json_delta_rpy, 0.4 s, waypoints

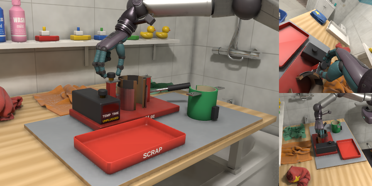R 612 376 161, 0 -2 -100, -1 100 -2, 37, tips 16 20 124, 23 73 125, 6 71 125, -10 41 59, -22 40 54. Camera -112 792 324, 78 -57 -26, -59 -81 4

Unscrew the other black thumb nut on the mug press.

{"arm": {"position": {"x": -2.5, "y": 0.3, "z": -2.8}, "rotation": {"roll": 0.5, "pitch": 0.1, "yaw": -50.9}, "grip": 0.38, "thumb": {"thumb_x": -0.3, "thumb_y": 0.8, "thumb_z": 0.5}, "index": {"index_x": 0.5, "index_y": -0.4, "index_z": 0.2}, "middle": {"middle_x": 0.0, "middle_y": 1.1, "middle_z": 0.1}, "ring": {"ring_x": 0.1, "ring_y": -0.8, "ring_z": 5.4}, "little": {"little_x": 0.6, "little_y": -0.4, "little_z": 4.6}}}
